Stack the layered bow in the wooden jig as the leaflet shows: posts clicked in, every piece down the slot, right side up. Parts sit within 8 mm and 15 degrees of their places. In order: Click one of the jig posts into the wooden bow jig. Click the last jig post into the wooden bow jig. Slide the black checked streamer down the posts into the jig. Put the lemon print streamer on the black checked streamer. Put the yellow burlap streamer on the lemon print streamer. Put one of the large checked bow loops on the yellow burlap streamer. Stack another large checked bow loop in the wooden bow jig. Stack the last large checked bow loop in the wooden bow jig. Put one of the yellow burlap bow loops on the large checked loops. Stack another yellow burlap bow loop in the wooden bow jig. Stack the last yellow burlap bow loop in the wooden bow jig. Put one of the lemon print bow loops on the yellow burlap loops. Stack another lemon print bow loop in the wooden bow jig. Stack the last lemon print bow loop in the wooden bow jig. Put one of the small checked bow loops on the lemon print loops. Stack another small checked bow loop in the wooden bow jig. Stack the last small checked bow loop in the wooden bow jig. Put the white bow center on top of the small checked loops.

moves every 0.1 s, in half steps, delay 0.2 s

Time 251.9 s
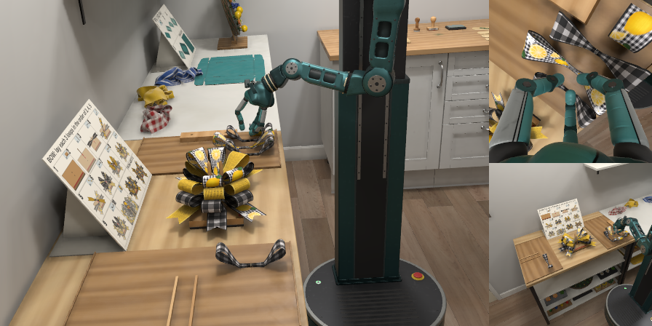C525 R486677687463593500593537499024t500480653i518510652m483510652e586635666

R500538498t500503500i498499500m502499500
R500522500t500505500i496498500m504498500
R500512500t500505500
Rt500505500i496497500m504497500
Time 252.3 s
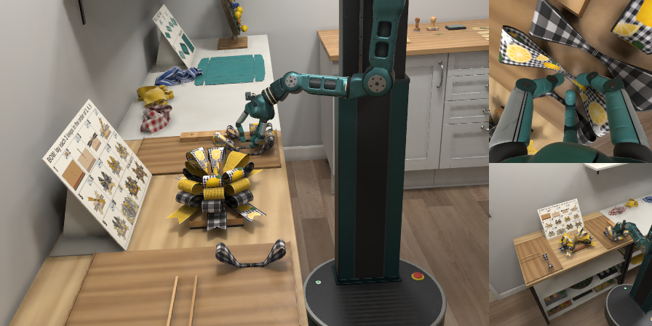C525 R486687686463593501593537499023t500480653i518510652m483510652e586635666

Rt500505500i496497500m504497500
Rt500505500i496497500m504497500
Rt500505500i495497500m505497500
Rt500505500i495497500m505497500
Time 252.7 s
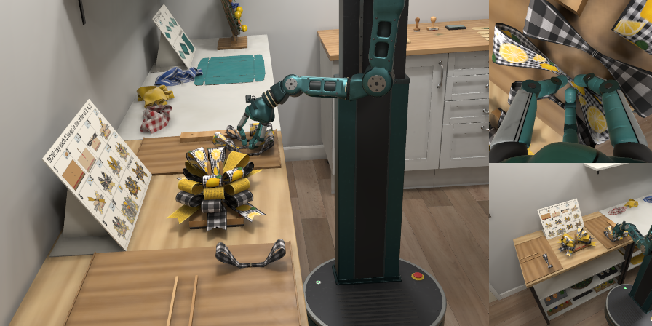C525 R486689687463593501593537499012t500486653i513508653m487507653e586635666

Rt500505500i495497500m505497500
Rt500501499i497498498m503498498
Rt500505497i490494494m509495494
R500504500t500511492i481489487m518489487
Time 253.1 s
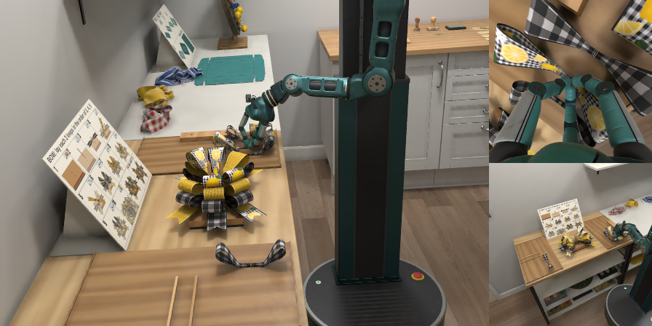C525 R486688686463593501593537499004t500493653i511506654m490506654e586635666

Rt500518488i473484479m527484479
Rt500516489i472484478m528484478
Rt500512492
hold
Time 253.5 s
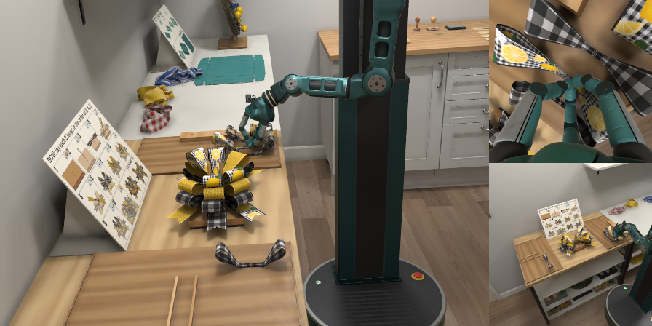C525 R486689686463593501593537499000t500499648i510506654m490506653e586635666

hold
R500496500
R500490500
R500476500
R500466500
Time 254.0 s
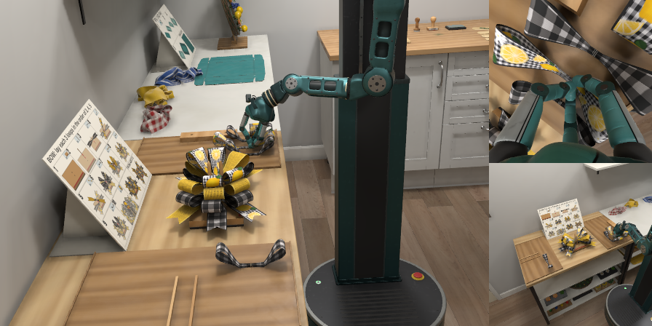C525 R486688686463593501593537499000t500501647i510506654m490506653e586635666

R500460500
R500460500
R500460500
R500458500
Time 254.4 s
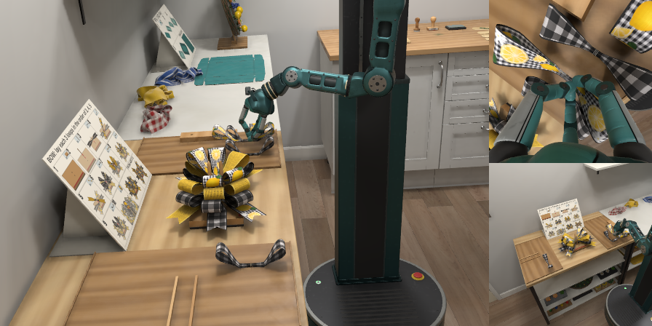C525 R486681686463593501593537499000t500501647i510506654m490506653e587635666

R500458500
R498460498
R490462488500496500500
R480464475500490500500
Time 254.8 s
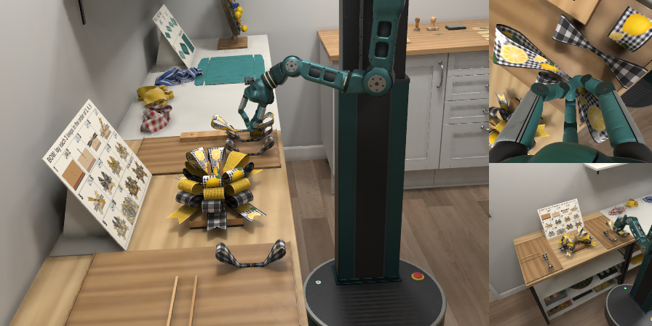C525 R486672686463593501593537499000t500501647i510506654m490506653e586635666

R467468454500482500500
R456474434500476500500
R452480420500472498500
R453482412500470498500
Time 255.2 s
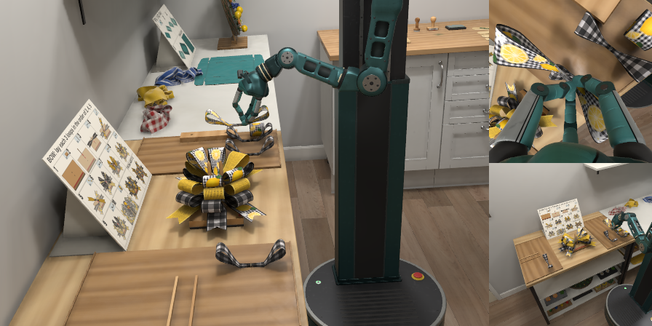C525 R481665679463593498592537507000t500501647i510506654m490506653e582634667

R458482406500468500500
R463482403500468502500
R467482404500468502500
R471480402498470500500
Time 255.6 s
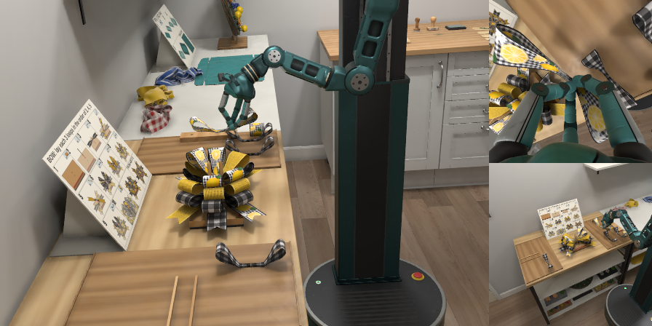C525 R471661660465593490589536528000t500501647i510506654m490506653e571633666

R477480401498470500500
R481478400500470500500
R488478399500470500500
R492476397500470502500
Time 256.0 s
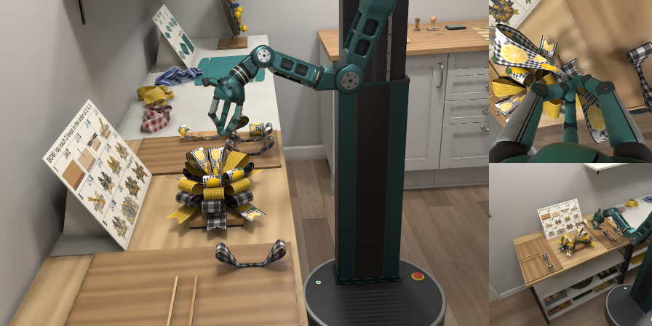C525 R465657639468593483580536547000t500501647i510506654m490506653e562630663

R496476398500472502500
R502478399498472502500
R505492406498474500500
R507504414500476500500
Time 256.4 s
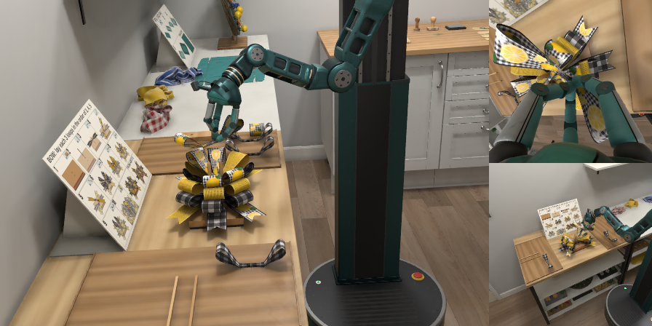C525 R464652617472593477568537563000t500501647i510506654m490506653e554626657

R508510438500482502500
R506512464498490502500
R502508486498496500500
hold
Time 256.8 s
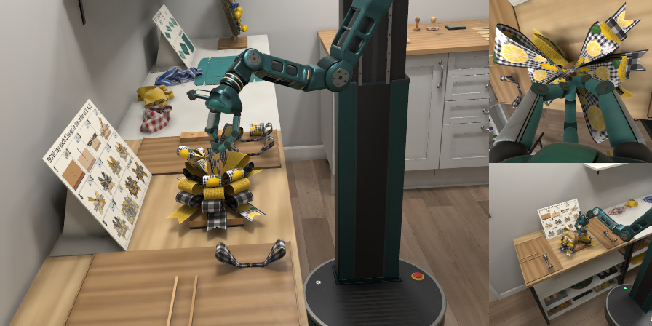C525 R466653601475593473558537573000t500501647i510506654m490506653e550624651

hold
hold
R500506500
R502514500500498502500
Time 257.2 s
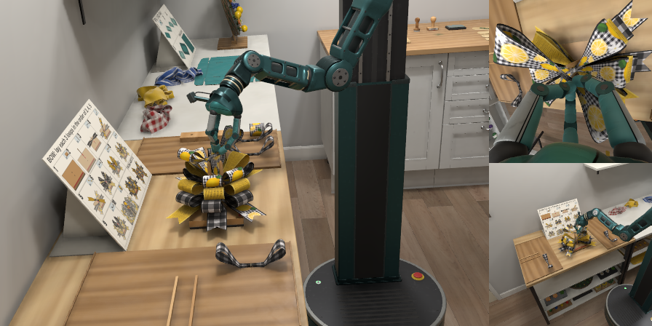C525 R466654600476593472557537573000t500501647i510506654m490506653e550623650

R502522500
R500526500
R500534500
R500540500
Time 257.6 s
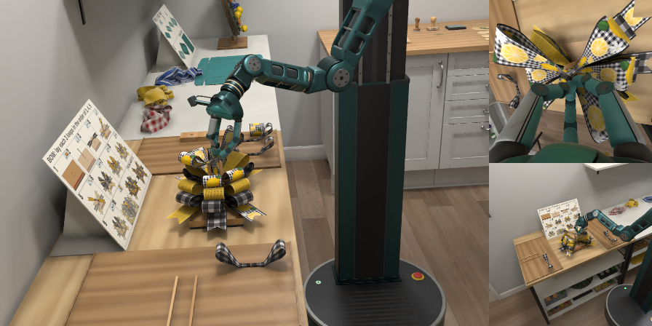C525 R466657600475593472556538574000t500501647i510506654m490506653e551624651

R502538500
R500530498
R500520498
R500512498
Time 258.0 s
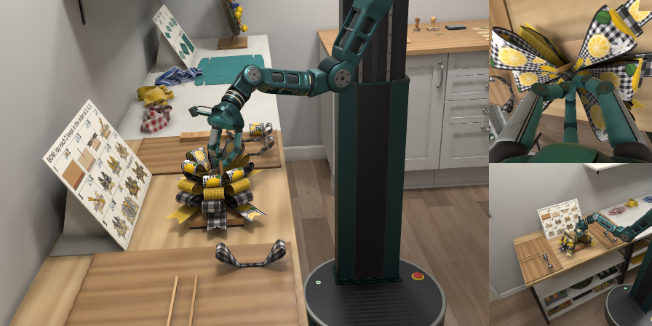C525 R466665600475593472556538574000t500502647i510506653m490506653e552624651

hold
hold
hold
Rt500507495i475485481m525485481
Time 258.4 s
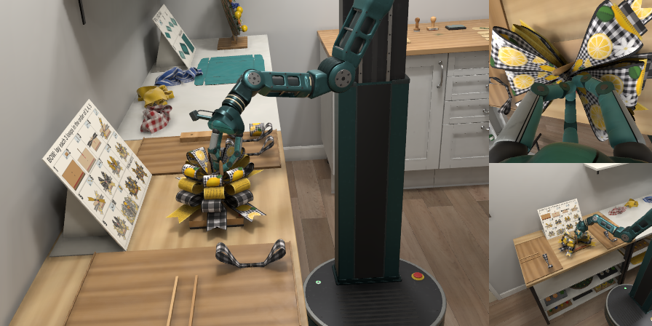C525 R466667600475593472556538574000t500502647i510506653m490506653e552625651

Rt500498500i485492490m514492490
Rt500486504i499499497m501499497
Rt500483505i504502499m496502499
Rm495503500
Ri504503500
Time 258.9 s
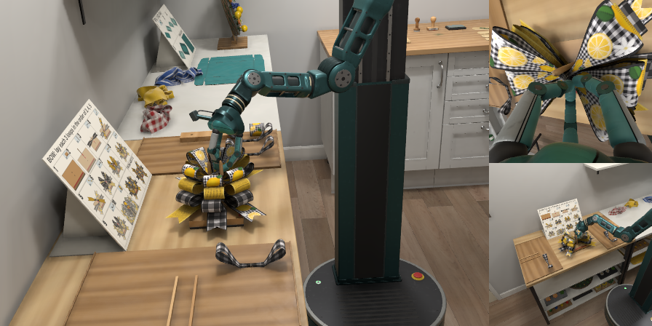C525 R466667600475593472556538574003t500495648i511506653m490506652e552625651

Ri502501500m495503501
hold
Rm496502501
Rm500500501
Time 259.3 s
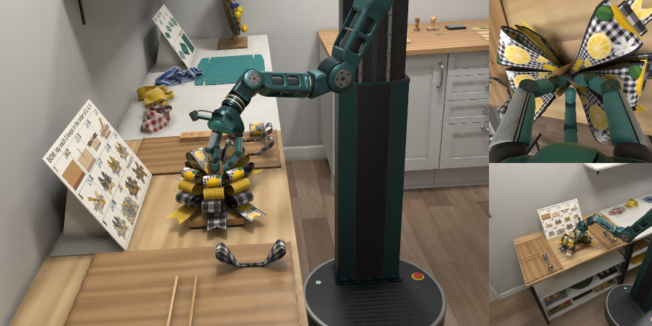C525 R466667600475593472556538574016t500484652i514508652m486508652e552625651

hold
R500500502m502499500
hold
hold
R504488503
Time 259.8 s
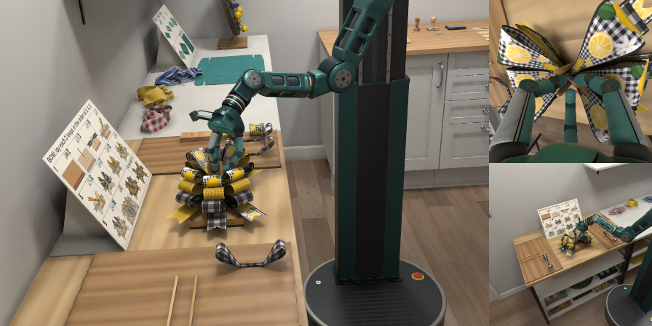C525 R466667599475593472556538574017t500484652i514508652m485509653e552625651

R505472507
R508448513
R513436520502500498500
R513448536507496497500
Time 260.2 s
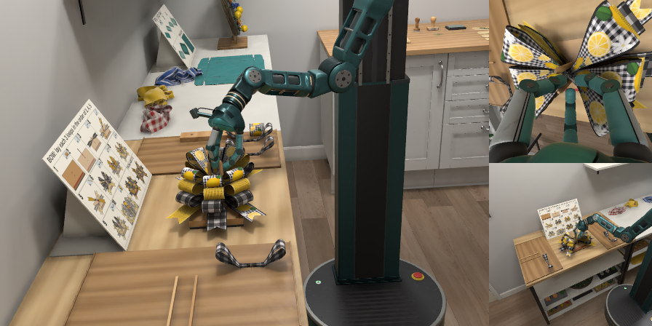C525 R466664600475593471556538574016t500484652i514508652m485508653e553625651

R512474554511490496500t500496500i503502500m497501500
R512504579516484490500t500491500i507504500m493504500
R514524601520476489500t500486500i512507500m488507500
R519530614520470487500t500483500i515509500m485509500
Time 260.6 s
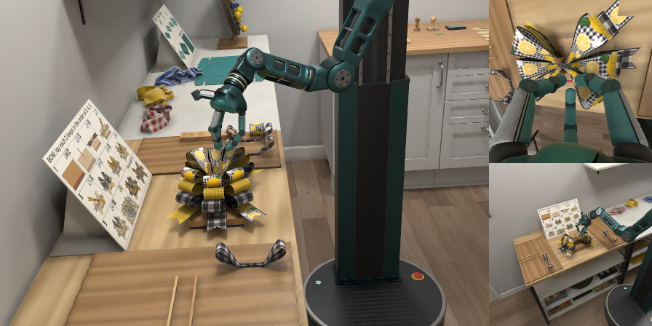C525 R469654608477594475554534577017t500483652i515509652m485508653e552625653

R526528617516466488500t500482500i517510500m483510500
R532522616512462490500t500482500i517510500m483510500
R538522617509458491500t500482500i517510500m483510500
R543532612503456492500t500482500i516510500m483510500
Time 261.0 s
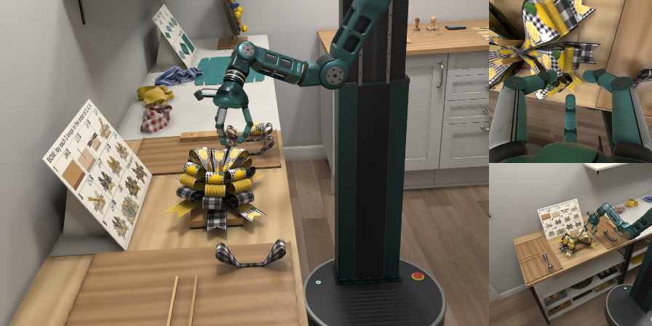C525 R473660631489598484539519590052t500465652i529517652m471517653e550625661

R545544602499456496500t500482500i517510500m483510500
R537534575496466497500t500482500i516509500m483510500
R523516544496478499500t500484500i516509500m484509499
R511504518t500483500i516509500m484509499
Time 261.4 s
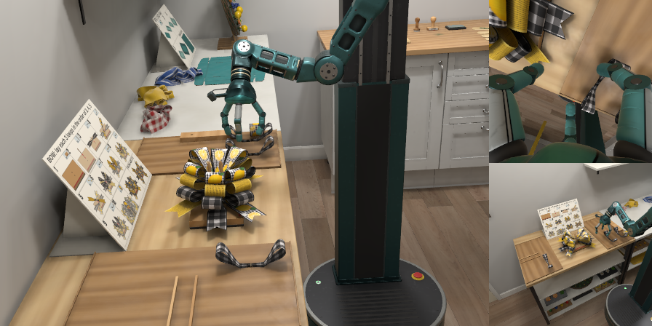C525 R482666655498599485510516598097t500442652i549528653m451528653e550624671

Rt500487501i514508500m486508500
R502502498500500498500m491505500
Rt500494500
Rt500495499
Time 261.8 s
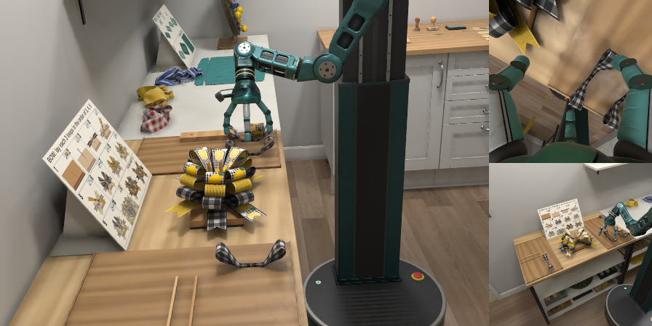C525 R486668661499598482500518598142t500421653i569540653m431540652e550624674

Rt500497499
Rt500496498i503502498m497502498
Rt500489493i510506494m490506494
Rt500482488i517510489m483510489
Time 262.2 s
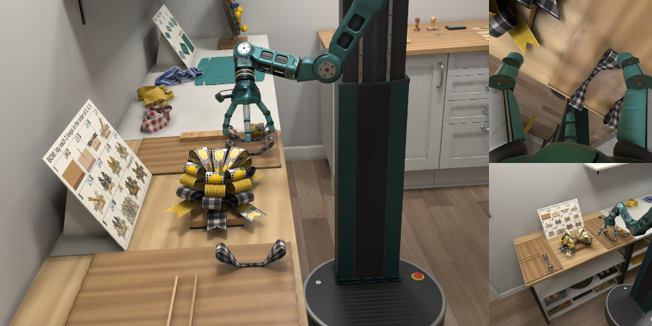C525 R486669661500598482500518598147t500415652i573542653m427542653e550624674

Rt500481485i519511486m482511486
Rt500486489m486508489
hold
hold
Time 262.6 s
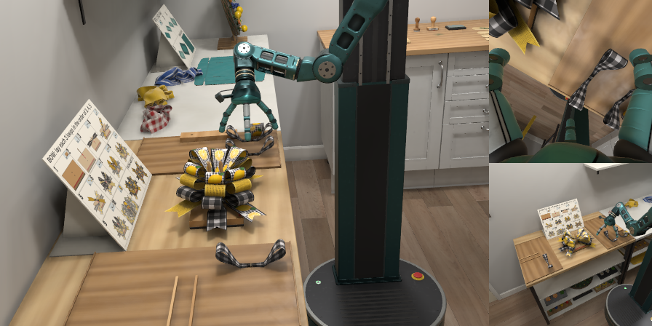C525 R486669660500598482500518598147t500398642i587550644m413550644e550624674

Rt500500499
R500502500
R500516500
R500534500
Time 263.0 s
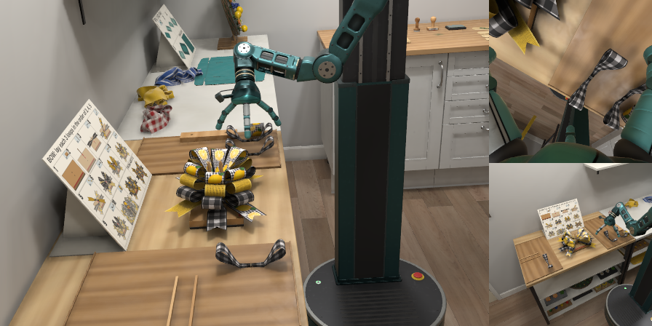C525 R486669660500598482500518598147t500391635i594554637m405555637e550624674

R500548498
R500552498t500502502i498499501m502499501
R500540500502500500500t500508507i492496505m508496505
R500522500t500512510i489494508m511494508
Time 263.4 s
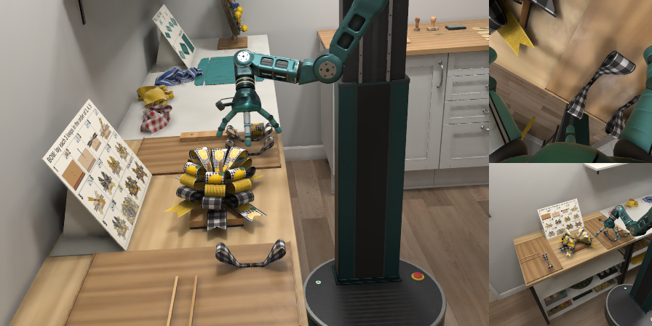C525 R486676660500598482500518598147t500392635i594554637m405555637e550624674

R500508500t500511509i489494508m511494508
R500502500t500510508i491495507m509495507
Rt500499499i498499502m503498502
Rt500499498i494497503m507496504
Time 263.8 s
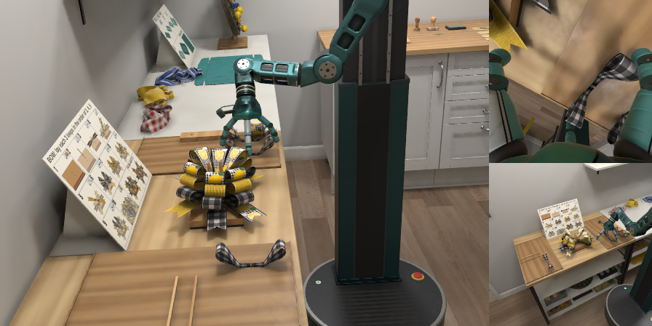C525 R486681660500599483500517599147t500404645i585549644m414550644e550624673

Rt500499497i492496503m508495504
hold
Rt500501500
hold
hold
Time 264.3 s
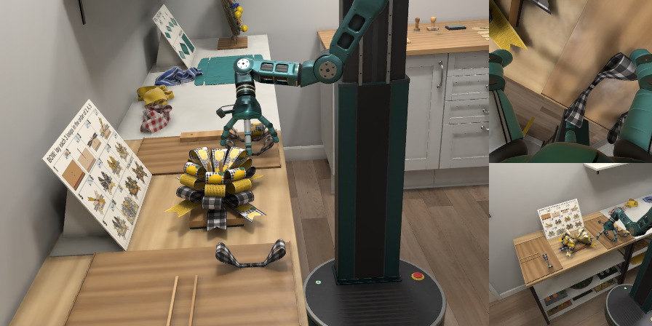C525 R486681660500599483500517599147t500405644i584549644m415549644e550624673

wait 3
R500492500
R500480500
R500462500500502500500
R499448504500504500500
R493448509502510498500
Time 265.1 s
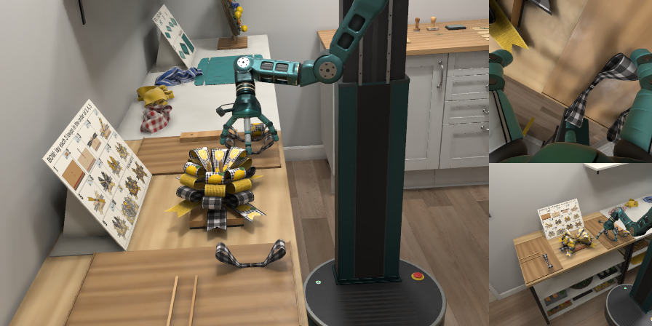C525 R486679660500599483500517599147t500405644i584549644m415549644e550624673

R487458516505516495500
R482474525507524493500
R477486531509532493500
R475492532511534494500
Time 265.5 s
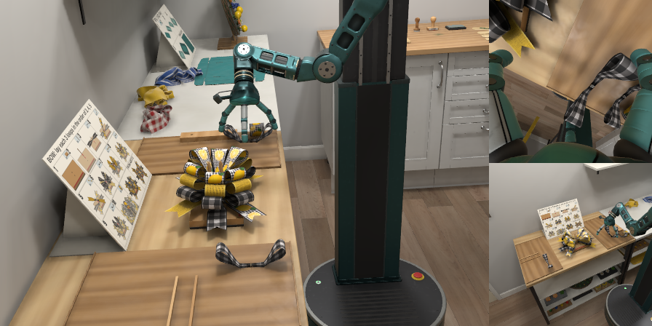C525 R484669662500599485507515599147t500405644i584549644m415549644e549624674

R477492533509534495500
R477490533509536497500
R477488533509536497500
R475486530507536497500
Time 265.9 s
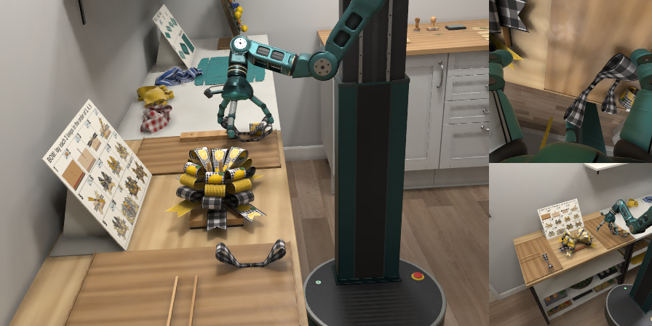C525 R479667669502600491531508595147t500405644i584549644m415549644e547622675

R475486530507536497500
R475486532506534499500
R475484532504534501500
R475482532504536503500
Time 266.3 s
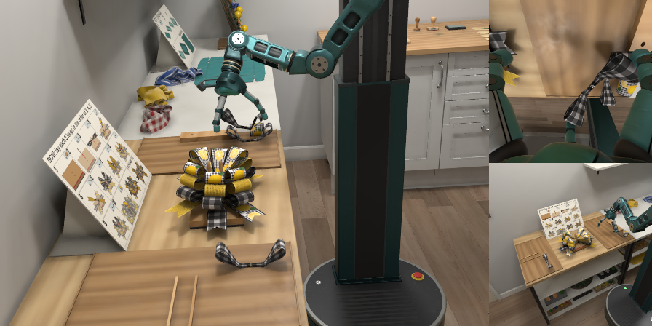C525 R474664676503600496556502583147t500405644i584549644m415549644e545620677

R475482532504536503500
R475480532503536505500
R473480532501536504500
R473480530501536506500
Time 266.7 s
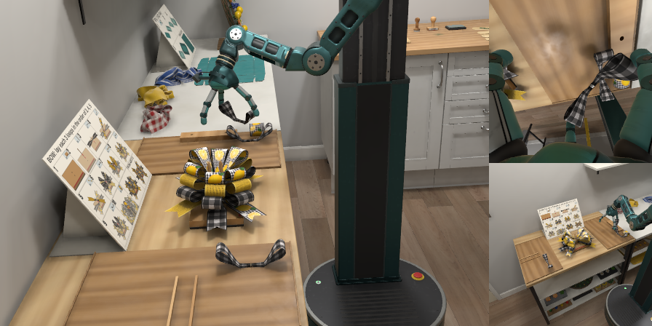C525 R469660683502600498575500566147t500405644i584549644m415549644e542619678

R473478532501536506500
R472474534501534508500
R470474534499534508500
R470474534498534510500
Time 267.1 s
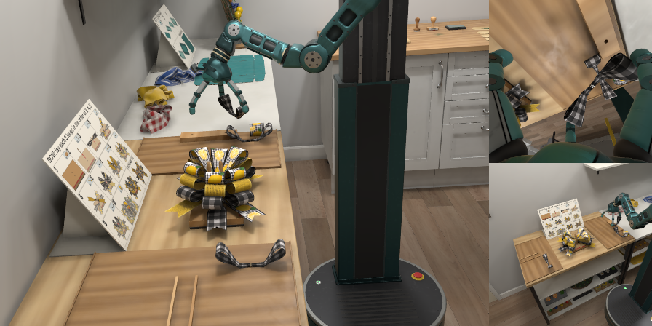C525 R463656690497600498590503543147t500405644i584549644m415549644e541617680

R470472534498534512500
R473470532498532512500
R475472530498528512500
R480480521498520510500
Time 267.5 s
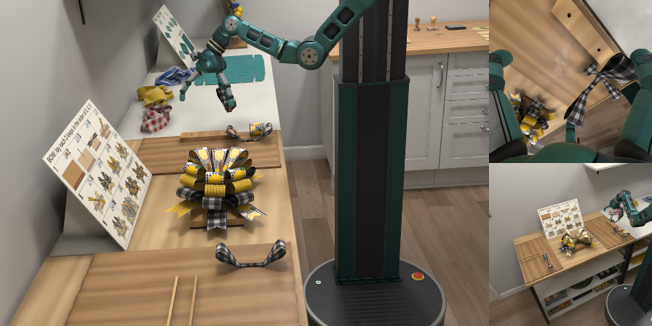C525 R456650697490599498598510519147t500405644i584549644m415549644e538615682

R488488512499512506500
R495494505
hold
hold
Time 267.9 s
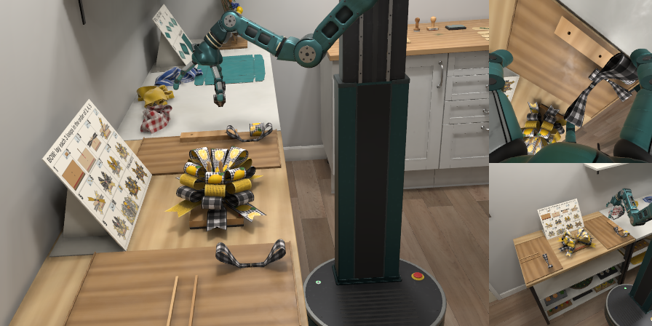C525 R451646702483599499599517503147t500405644i584549644m415549644e537614683

hold
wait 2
B501500500
B502500500
B504500500
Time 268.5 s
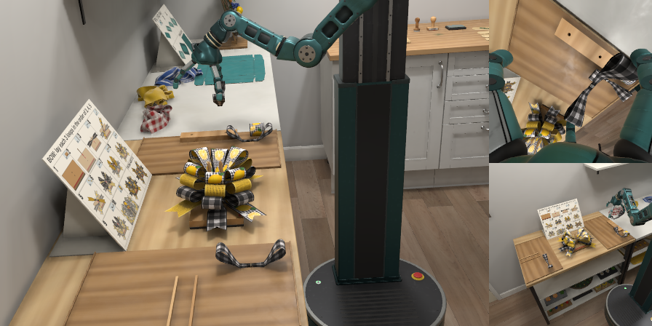C525 R451645702483599499599517503147t500405644i584549644m415549644e537614683

B506500500
B507500500
B508500499
R500500500 B509500499
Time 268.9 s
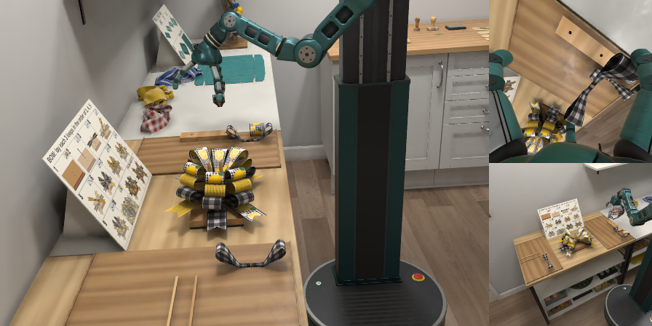C525 R451645700483599499599517503147t500405644i584549644m415549644e537614682

B510500499
B510500500
B510500500
B510500500
